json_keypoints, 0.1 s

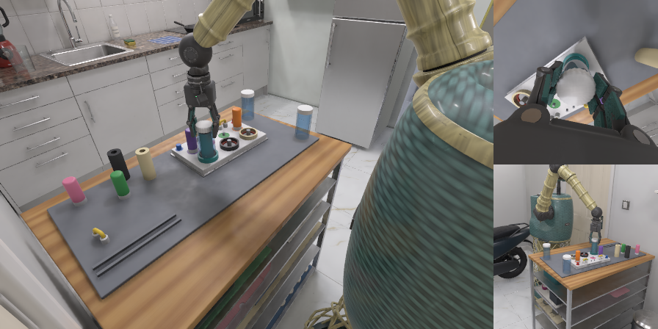R 699 -117 144, 1 1 -100, 86 51 1, 53. Base. Camera 168 403 546, 47 -65 -60, -82 -57 -2
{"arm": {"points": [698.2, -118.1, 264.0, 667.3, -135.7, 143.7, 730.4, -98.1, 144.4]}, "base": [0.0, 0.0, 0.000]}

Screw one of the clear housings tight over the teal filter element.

{"arm": {"points": [698.3, -118.1, 263.8, 669.7, -132.2, 143.5, 728.4, -101.7, 144.2]}}
